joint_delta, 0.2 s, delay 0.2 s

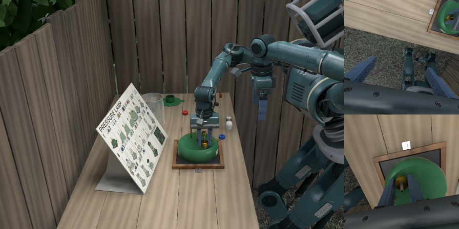R joints 99 -6 -108 65 -74 77 -22, 482 86 94, -1 0 -100, 100 0 -1, 27. L joints -8 126 37 119 -46 93 -135, 314 273 332, 0 0 -100, 0 -100 0, 110. Torso joints 350. Base. Camera 536 1389 881, 5 -89 -45, -100 -3 -4

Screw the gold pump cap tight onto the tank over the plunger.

R506500489505510490552515 L499499499502499498501500 T501 B500500500
